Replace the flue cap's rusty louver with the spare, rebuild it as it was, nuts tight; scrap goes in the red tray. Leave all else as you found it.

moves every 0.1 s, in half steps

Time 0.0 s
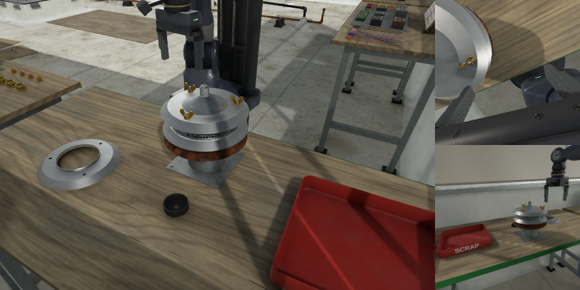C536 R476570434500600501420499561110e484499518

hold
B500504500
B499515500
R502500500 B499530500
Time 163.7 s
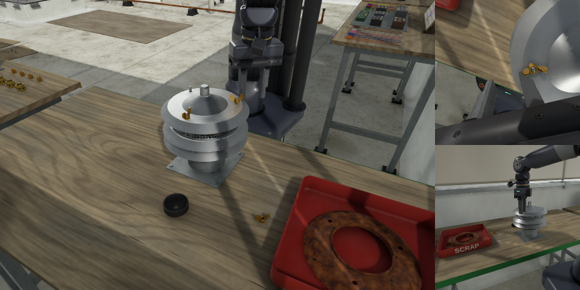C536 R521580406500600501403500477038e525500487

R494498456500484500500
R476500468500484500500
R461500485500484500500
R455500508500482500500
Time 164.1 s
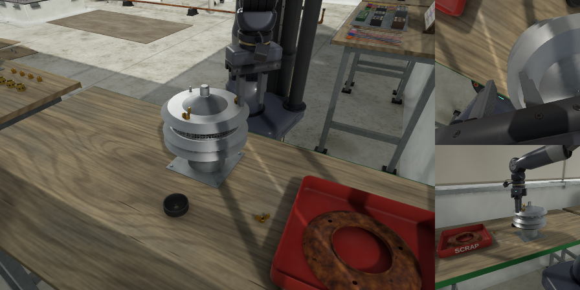C536 R518580399500600501406500466037e524500480

R459500530500484500500
R476498545500484500500
R492498552500484500500
R510500545500484500500
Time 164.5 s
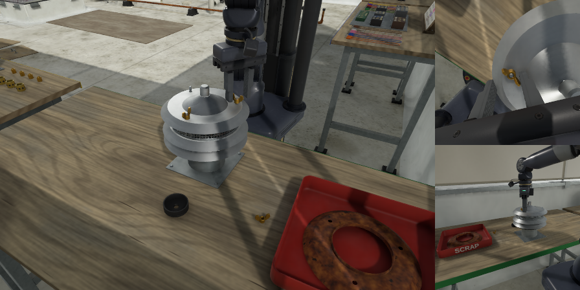C536 R512580407500600501411501454038e524500488

R528500531500484500500
R538500509500484500500
R543498488500484500500
R530498466500484500500
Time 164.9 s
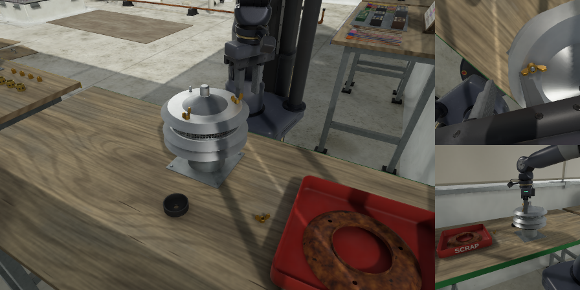C536 R519580409500600501417500444038e525499491

R512500457500484500500
R489500461500484500500
R470500473500484498500
R458498492500484498500
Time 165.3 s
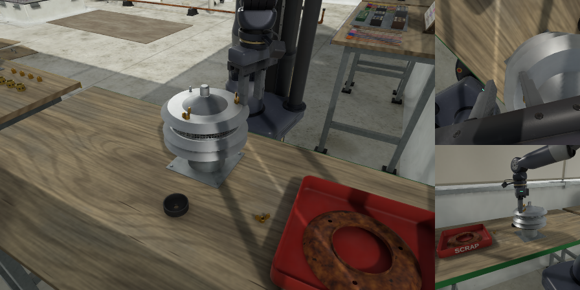C536 R518580402500600501425501434037e524500483

R452500513500484500500
R460500534500484502500
R472500546500484502500
R496498545498484500500
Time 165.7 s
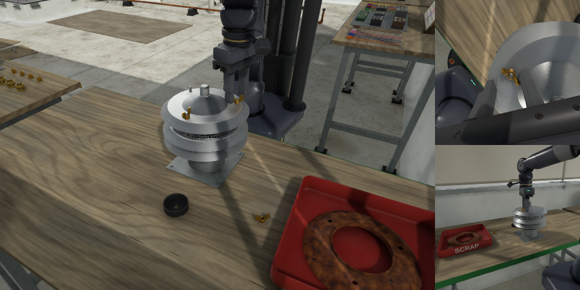C536 R510581407500600501433501425038e524500487

R518498539500486500500
R535500522500486500500
R543500502500484500500
R537498481500484500500
